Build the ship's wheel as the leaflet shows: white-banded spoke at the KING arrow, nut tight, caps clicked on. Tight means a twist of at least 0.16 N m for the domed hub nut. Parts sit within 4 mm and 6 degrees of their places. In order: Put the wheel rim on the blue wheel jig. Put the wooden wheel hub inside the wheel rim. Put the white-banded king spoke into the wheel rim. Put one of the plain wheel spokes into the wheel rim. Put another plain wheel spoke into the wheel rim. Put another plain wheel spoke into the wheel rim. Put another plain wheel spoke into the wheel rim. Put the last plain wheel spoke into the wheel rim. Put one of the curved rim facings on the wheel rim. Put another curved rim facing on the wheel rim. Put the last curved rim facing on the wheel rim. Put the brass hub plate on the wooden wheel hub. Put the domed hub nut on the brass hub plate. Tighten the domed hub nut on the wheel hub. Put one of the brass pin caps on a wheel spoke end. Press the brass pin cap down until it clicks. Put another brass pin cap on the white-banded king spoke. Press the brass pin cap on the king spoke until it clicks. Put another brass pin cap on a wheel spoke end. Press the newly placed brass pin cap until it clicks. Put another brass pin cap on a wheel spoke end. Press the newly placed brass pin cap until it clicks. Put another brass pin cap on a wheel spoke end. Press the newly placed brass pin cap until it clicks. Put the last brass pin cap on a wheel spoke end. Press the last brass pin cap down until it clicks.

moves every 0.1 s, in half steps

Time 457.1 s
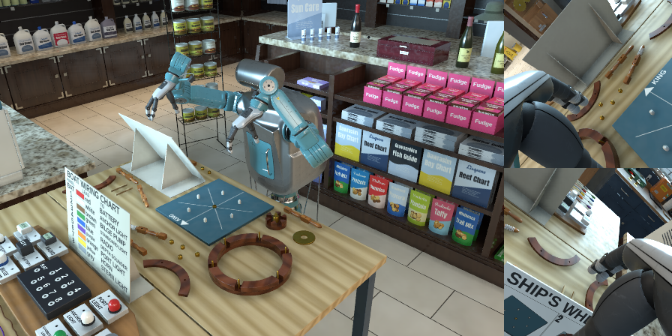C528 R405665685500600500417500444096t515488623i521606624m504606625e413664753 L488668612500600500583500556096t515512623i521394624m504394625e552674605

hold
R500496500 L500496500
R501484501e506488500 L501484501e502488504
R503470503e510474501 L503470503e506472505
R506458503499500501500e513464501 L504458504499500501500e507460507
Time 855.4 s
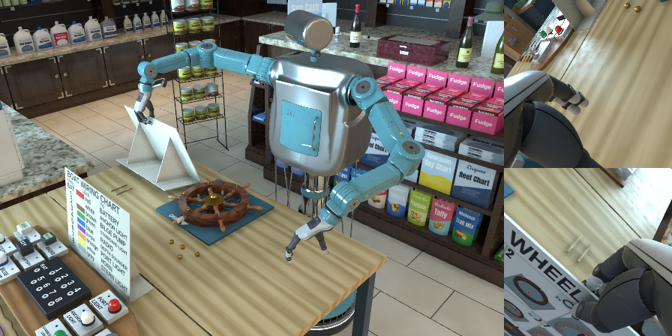C528 R384683709525594524433535435000t515541624i521552624m503552625e447621750 L536718519500600500597500524096t515511623i521396625m504396625e617661565

R483518482e486486464
R482518484e488496467
R483518486e489498469
R485516489e490500472
R493512496e493500483
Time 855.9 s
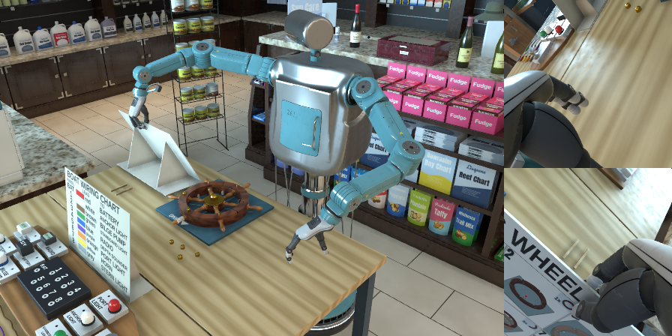C528 R379686704525594524433535435000t515541624i521552624m503553625e444619741 L536718519500600500597500524096t515511623i521396625m504396625e617661565

R498508499
hold
hold
hold
R500498500
hold
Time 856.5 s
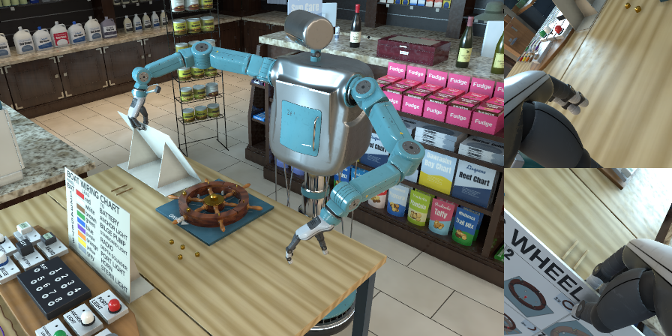C528 R378686703526593525433535435000t515541624i521552624m503553625e443619740 L536719519500600500597500524096t515511623i521396625m504396625e617661565

hold
hold
R500500500t501523490i498485493m502491496
Rt500504499i500497499m500498499
Rt500499500i501501500m500501500
Rt501499500i502501500
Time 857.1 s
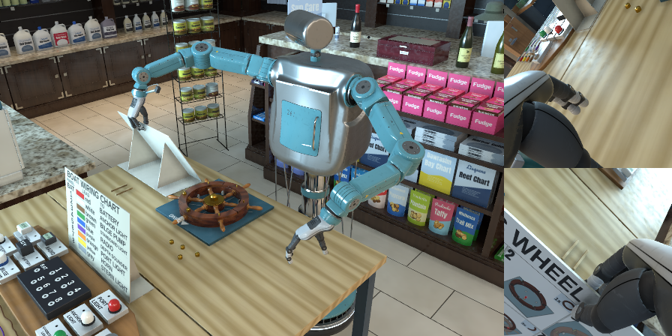C528 R378686703525594525433535435000t514539624i521555625m503555626e443619739 L536719519500600500597500524096t515511623i521396625m504396625e617661565

Rt501498499i501501499m500501499
Ri501502499m500502499
Rt501492500i501508500m500509499
Rt500487501i500515501m500514500
Rt500487501i500518500m500517500
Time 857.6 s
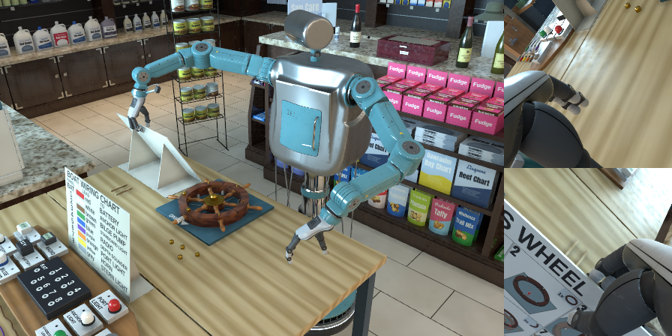C528 R378686703525594525433535435023t515529624i522567625m503567625e443619739 L536719519500600500597500524096t515511623i521396625m504396625e617661565

Ri499514499m501513499
Ri499503500m501503500
Ri500496501m501497501
R498496499
R495488496
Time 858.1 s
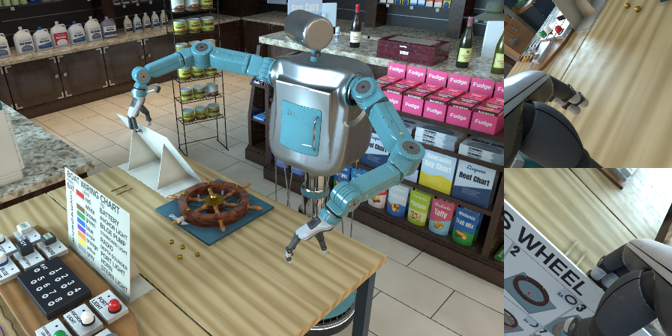C528 R378686703525594525433535435033t515523624i521571625m504571625e443619739 L536719519500600500597500524096t515511623i521396625m504396625e617661565

R490474491
R488462486
R483454482
R481452481
R484458484
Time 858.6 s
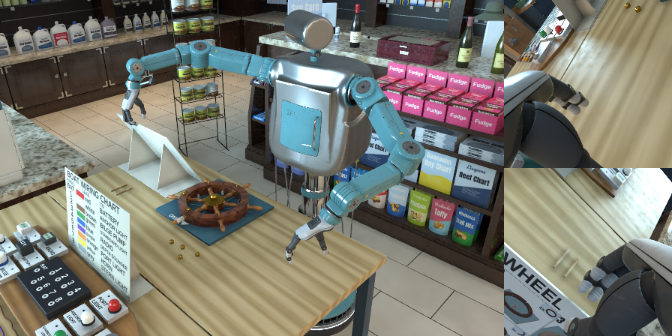C528 R374675699525594524433535435033t515523624i521571626m504571625e442616732 L536719519500600500597500524096t515511623i521396625m504396625e617661565

R489468488
R492480491
hold
hold
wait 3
R499498502
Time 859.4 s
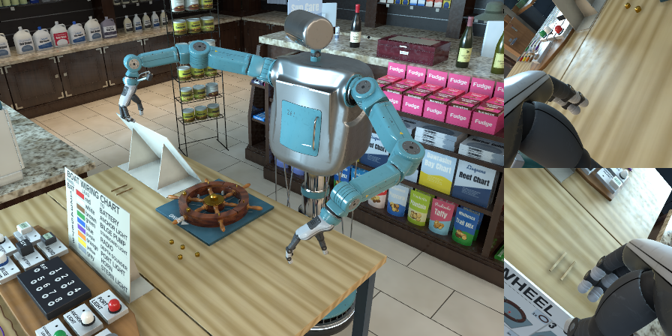C528 R373671697525594525433535435033t515523624i521571626m504571625e441615728 L536719519500600500597500524096t515511623i521396625m504396625e617661565

hold
R499500502
hold
hold
R515486505496490505500
R533472509491480508500
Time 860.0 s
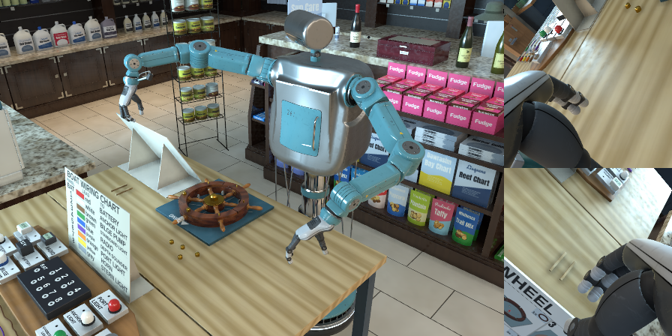C528 R373670698524594525434534433033t515523624i521571626m504571625e442614731 L536719519500600500597500524096t515511623i521396625m504396625e617661565

R547462511488474511500
R553462511486470510500
R556472510484468510500
R557484512482468509500
R556502514483468507500
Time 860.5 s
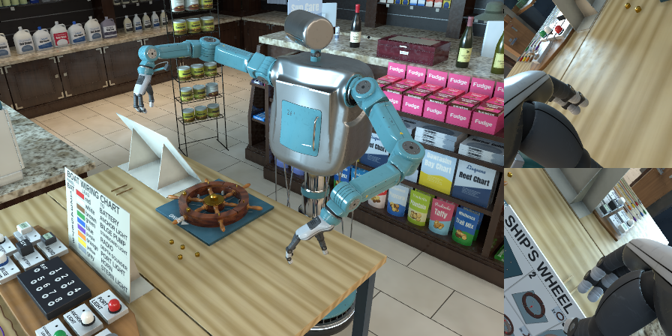C528 R387663700508598516452518414033t515523624i521571626m504571625e450617755 L536719519500600500597500524096t515511623i521396625m504396625e617661565

R555518513483468507500
R553536511482468505500
R551550510482470503500
R541566511487476502500
R529572507491484501500
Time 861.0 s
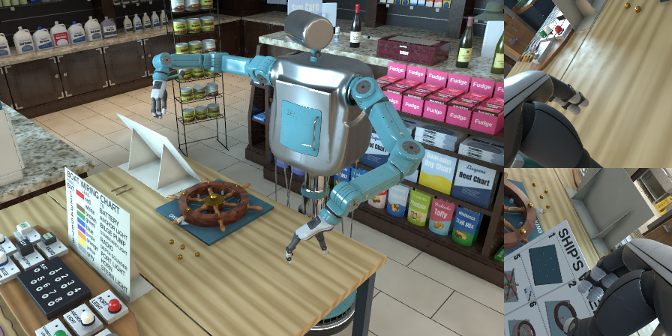C528 R399673703500600502477502403033t515523624i521571626m504571625e458636768 L536719519500600500597500524096t515511623i521396625m504396625e617661565

R516562503496492501500
R504542501498496499500
R500520500
hold
R500500500
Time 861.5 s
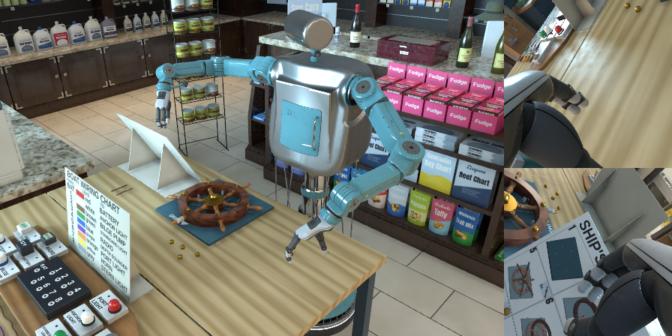C528 R401682703500600500481500402033t515523624i521571626m504571625e460640770 L536719519500600500597500524096t515511623i521396625m504396625e617661565

hold
hold
B501498496
B505492484
B509484467
B513477452
